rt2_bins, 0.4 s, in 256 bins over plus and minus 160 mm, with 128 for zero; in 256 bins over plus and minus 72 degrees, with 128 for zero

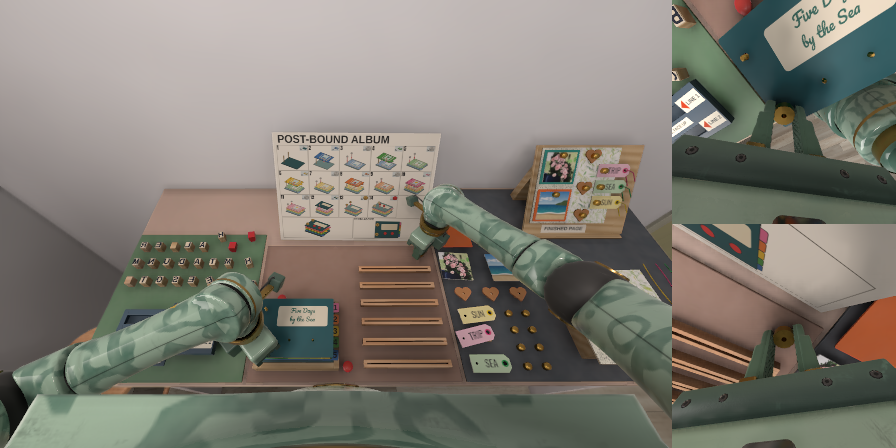R 495 -235 800, -1 0 -100, 67 -74 0, 24. L 237 151 888, 0 1 -100, -71 -70 0, 22. Base. Head 0 54. Camera 108 0 1473, 58 0 -81, 0 -100 0

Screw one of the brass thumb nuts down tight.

0 128 128 128 128 128 128 255 128 128 128 127 128 44 254 128 128 128 128 128
